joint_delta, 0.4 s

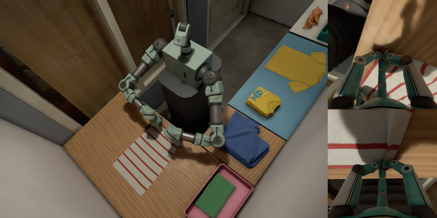R joints 70 13 -91 99 111 -106 -120, 397 7 796, -14 0 -99, -50 -86 7, 8, tips 0 -11 147, 12 9 147, -9 5 147. L joints 51 42 -64 113 115 -127 -12, 395 207 796, -14 0 -99, 50 86 -7, 7, tips 0 11 146, 9 -5 147, -10 -8 147. Torso joints 357. Base. Camera 647 613 2204, -23 -42 -88, -68 72 -16

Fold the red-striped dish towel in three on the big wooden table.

R496493500486498501493492t500508500i499498500m508495500 L498493499491497501497493t500501500i492504500m507506500 B500500500
